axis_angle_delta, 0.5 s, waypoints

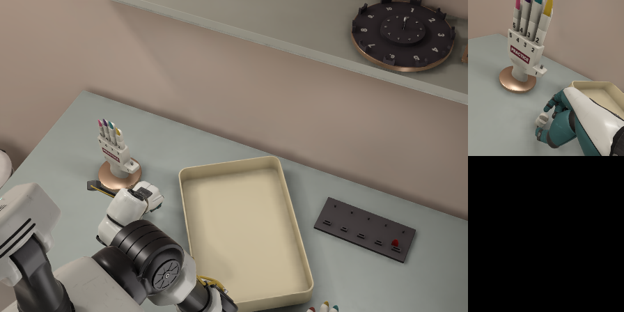R 389 -406 861, 23 8 -97, 33 -94 0, 21, tips 15 22 124, 15 72 126, 6 44 74, -10 40 66, -22 39 60. Base. Camera -495 101 2290, 45 -44 -78, -71 -71 -1

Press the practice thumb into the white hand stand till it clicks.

position: -0.4 0.0 -0.1; rotation: 0.30 -0.94 -0.14 25.7; gripper: 2.1; thumb: 0.0 0.0 0.0; index: 0.0 0.0 0.0; middle: 0.0 0.0 0.0; ring: 0.0 0.1 -0.1; little: 0.1 0.0 0.0
base: 0.0 0.0 0.0
